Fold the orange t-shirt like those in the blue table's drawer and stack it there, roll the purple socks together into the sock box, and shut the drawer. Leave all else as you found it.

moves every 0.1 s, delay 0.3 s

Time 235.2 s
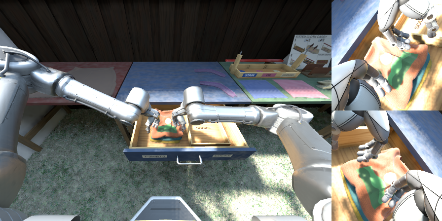C545 R521625345514595474457530585044t514521634i525581635m506581635r489581631e612578315 L483625343486595474456470415044t514479634i525419635m507419636r489419632e397534324 E500545

R502494523508502504500 L499495524509498496500
R502495522509502504500 L499494525509499496500
R502495522509501504500 L499494524508499496500
R502494522508501504500 L499494524508499496500
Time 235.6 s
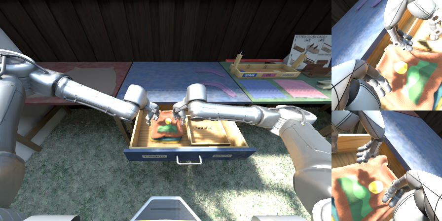C545 R522623355508598484456518588044t514521634i525581635m506581635r489581631e613579314 L483623354492598484456482412043t514479634i525419635m507419636r489419632e394536322 E500545

R501494523508501504500 L499495524508499495500
R501496518507501503500 L499496519507499496500e498507499
L499498509e500503500
R501498501
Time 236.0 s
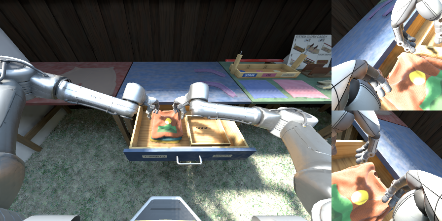C545 R522621364503600494457507590044t514521634i525581635m506581635r489581631e615580313 L483621364497600494457493410043t514479634i525419635m507419636r489419632e392539321 E500545

L500499499
hold
R499501501501500501500t501503500i500497500m500497500r500496500 L501501501501500500500t501497500i500503500m500504500r500504500
R498504505503500502500t501507500i500494500m500493500r500493500 L502504504503500499500t501493500i500507500m500507500r500508500
